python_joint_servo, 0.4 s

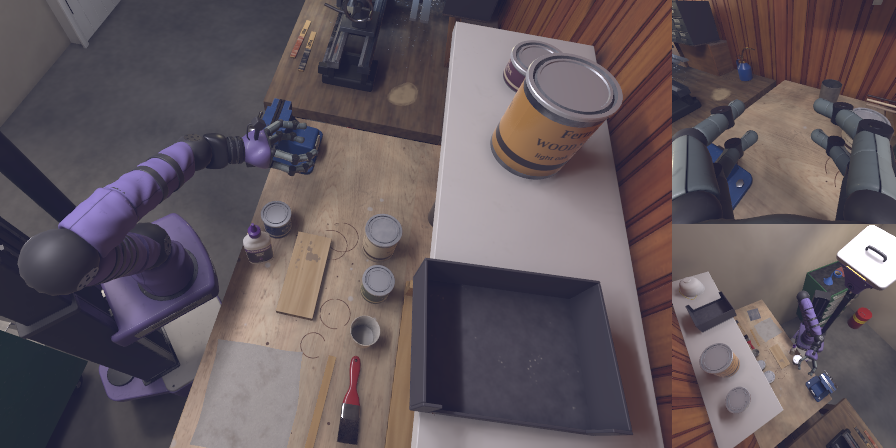R joints -61 -34 -37 144 67 -50 18, 485 -46 223, 94 -24 -25, -24 -97 2, 69, tips 18 -47 148, 18 38 147, -18 38 147, -18 -38 147. Torso joints 395. Camera 181 -572 949, 30 38 -87, 84 -55 5
arm.servo_j([-1.058, -0.592, -0.647, 2.510, 1.169, -0.865, 0.315])
arm.gripper.move(0.069)
arm.move_thumb(0.018, -0.047, 0.148)
arm.move_index(0.018, 0.038, 0.147)
arm.move_middle(-0.018, 0.038, 0.147)
arm.move_ring(-0.018, -0.038, 0.147)
torso.move(0.395)

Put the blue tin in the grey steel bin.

arm.servo_j([-1.025, -0.466, -0.465, 2.479, 1.492, -1.164, 0.374])
arm.gripper.move(0.092)
arm.move_thumb(0.018, -0.054, 0.146)
arm.move_index(0.018, 0.054, 0.146)
arm.move_middle(-0.018, 0.054, 0.146)
arm.move_ring(-0.018, -0.054, 0.146)
